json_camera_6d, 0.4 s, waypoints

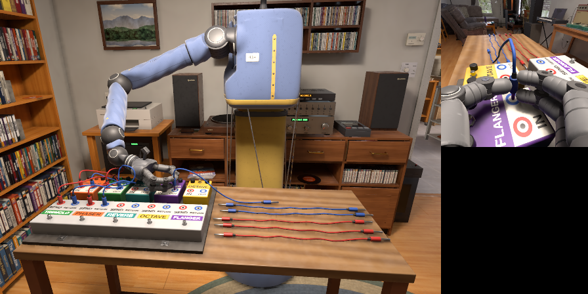R -173 129 991, 90 35 -27, -39 33 -86, 6, tips 0 -16 159, 15 12 160, -15 13 161. Base. Camera 537, -1 -95 -33
{"arm": {"position": [-0.173, 0.129, 0.991], "rotation": [0.212, -0.877, -0.432, -0.392, 0.328, -0.859], "gripper": 0.006, "thumb": [0.000, -0.016, 0.159], "index": [0.015, 0.012, 0.160], "middle": [-0.015, 0.013, 0.161]}, "base": [0.000, 0.000, 0.000]}

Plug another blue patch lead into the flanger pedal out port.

{"arm": {"position": [-0.172, 0.139, 0.995], "rotation": [0.214, -0.876, -0.432, -0.392, 0.328, -0.859], "gripper": 0.000, "thumb": [0.000, -0.001, 0.150], "index": [0.015, 0.002, 0.155], "middle": [-0.015, -0.001, 0.152]}, "base": [0.000, 0.000, 0.000]}
